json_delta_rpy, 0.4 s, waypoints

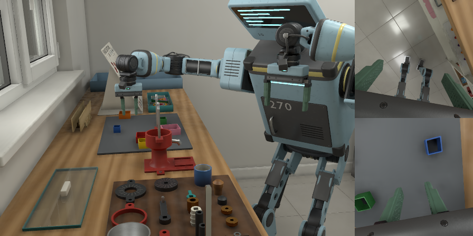R 434 -581 924, 0 0 -100, 70 -72 0, 41. L 421 99 1051, 0 0 -100, 0 -100 0, 110. Base. Camera 1476 542 1328, -74 -61 -28, -63 77 -2

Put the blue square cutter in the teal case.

{"right": {"position": {"x": 85.5, "y": 3.7, "z": -8.5}, "rotation": {"roll": -0.2, "pitch": -0.5, "yaw": -0.5}}, "base": {"forward": 0.1, "left": -0.1, "turn_left": 0.0}}
